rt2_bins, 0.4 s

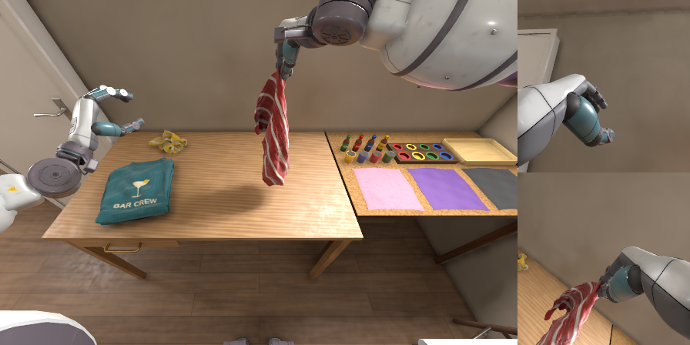R 671 -72 1334, 37 7 -93, 90 21 37, 0, tips 22 53 154, 32 66 156, 6 60 154. L 614 377 1248, 83 -45 -31, -48 -32 -82, 50, tips 21 -22 153, 30 -93 155, 6 -93 154. Base. Head 0 49. Camera 107 0 1545, 66 0 -75, 0 -100 0

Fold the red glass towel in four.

0 128 128 128 128 128 128 255 128 128 128 128 128 128 128 128 128 128 138 126 91 130 149 147 128 128 128 128 128 128 128 128 128 128 128 128 128 128
